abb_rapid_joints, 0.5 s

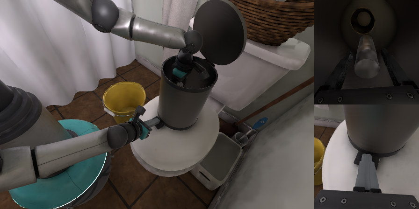R joints 6 -2 -35 61 -138 16 -46, 397 121 446, 57 60 -56, 73 -68 1, 0. L joints 42 20 -34 54 36 -88 153, 479 219 527, -3 1 -100, -65 -76 1, 68. Torso joints 48. Camera 365 -201 966, 5 62 -78, 100 -1 6
T_ROB_R: MoveAbsJ [5.9,-2.4,-35.2,61.1,-138.2,15.7,-46.5], vmax, fine, tool0;
T_ROB_R: g_MoveTo 0.0;
T_ROB_L: MoveAbsJ [42.1,19.6,-34.5,54.0,35.6,-87.7,153.3], vmax, fine, tool0;
T_ROB_L: g_MoveTo 68.0;
Set_torso [48.2];

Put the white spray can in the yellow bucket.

T_ROB_R: MoveAbsJ [6.0,-2.5,-35.2,60.5,-138.3,15.9,-46.4], vmax, fine, tool0;
T_ROB_R: g_MoveTo 0.4;
T_ROB_L: MoveAbsJ [42.0,19.7,-34.4,54.2,35.5,-87.7,153.4], vmax, fine, tool0;
T_ROB_L: g_MoveTo 22.0;
